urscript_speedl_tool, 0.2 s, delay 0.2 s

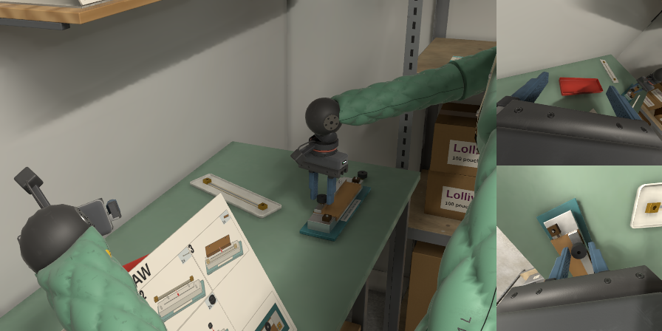R 159 693 1303, 0 100 0, -80 -1 60, 35. L -281 455 799, -20 38 90, 93 -22 30, 110. Base. Camera 1584, -1 42 91, 100 3 0

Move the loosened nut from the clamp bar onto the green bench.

speedl(in_tool([-0.001, 0.000, -0.006, 0.00, 0.00, 0.00]), a=5) # right
rq_move(204) # right
speedl(in_tool([0.000, 0.000, 0.000, 0.00, 0.00, 0.00]), a=5) # left
rq_move(0) # left
set_base([0.000, 0.000, 0.00])
